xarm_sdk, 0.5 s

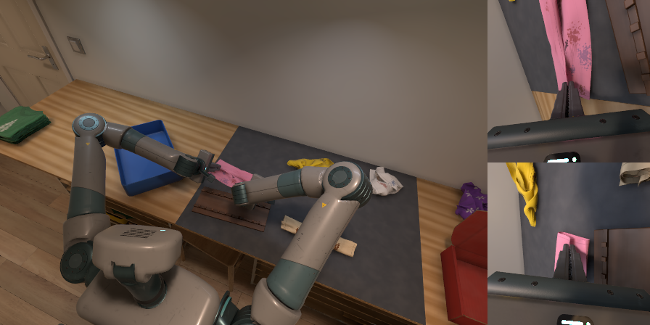R 611 -110 928, 69 -13 -71, -70 13 -71, 3. L 649 127 926, 70 -13 -71, -70 13 -71, 3. Base. Camera -45 -238 1820, 64 22 -74, 36 -93 3
right.set_servo_cartesian([611.0, -110.3, 927.7, -135.1, -0.2, -100.5])
right.set_gripper_position(18)
left.set_servo_cartesian([649.2, 126.6, 926.3, -135.0, -0.1, -100.3])
left.set_gripper_position(19)
base.move(0.0, 0.0, 0.0)

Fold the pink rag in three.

right.set_servo_cartesian([609.4, -109.9, 928.0, -134.8, 0.1, -100.5])
right.set_gripper_position(58)
left.set_servo_cartesian([648.0, 126.8, 927.2, -135.0, -0.2, -100.3])
left.set_gripper_position(58)
base.move(-0.1, 0.0, 0.0)
